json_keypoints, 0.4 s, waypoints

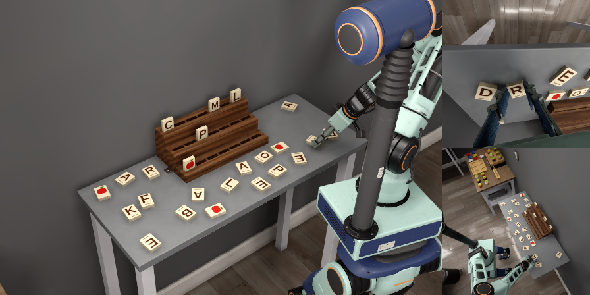R 448 -40 26, 42 28 -86, -54 84 1, 39. Base. Camera -923 831 1245, 74 -27 -62, -34 -94 0
{"arm": {"points": [397.6, -73.6, 129.7, 464.3, -64.7, 26.1, 432.6, -15.4, 26.5]}, "base": [0.0, 0.0, 0.000]}

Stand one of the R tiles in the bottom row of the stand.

{"arm": {"points": [396.7, -71.6, 142.8, 461.5, -59.6, 39.5, 434.2, -18.0, 39.2]}}
